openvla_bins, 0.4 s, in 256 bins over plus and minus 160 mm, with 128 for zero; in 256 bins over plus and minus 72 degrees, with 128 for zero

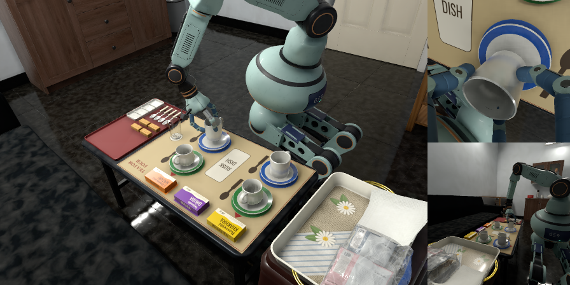R -13 -65 1255, 46 74 49, -44 -29 85, 62, tips 0 -40 146, 28 16 146, -39 23 146. Base. Camera 1240, -8 -78 -62

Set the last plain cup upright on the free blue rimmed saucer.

130 141 138 128 128 128 86 128 128 128 128 128 128 128 128 128 128 128 128
